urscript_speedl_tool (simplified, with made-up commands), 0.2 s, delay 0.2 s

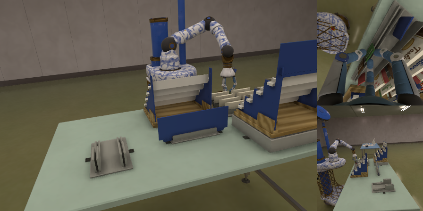R 431 451 1363, 2 99 -10, 21 -10 -97, 22, tips 0 -19 147, 16 9 146, -16 10 146. Base. Camera 492, -2 36 93, 100 7 0

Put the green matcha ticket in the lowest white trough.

speedl(in_tool([0.000, 0.000, 0.000, 0.00, 0.00, 0.00]), a=5)
rq_move(234)
set_thumb([0.000, 0.020, -0.003])
set_index([0.000, 0.000, 0.000])
set_middle([0.000, 0.000, 0.000])
set_base([0.000, 0.000, 0.00])
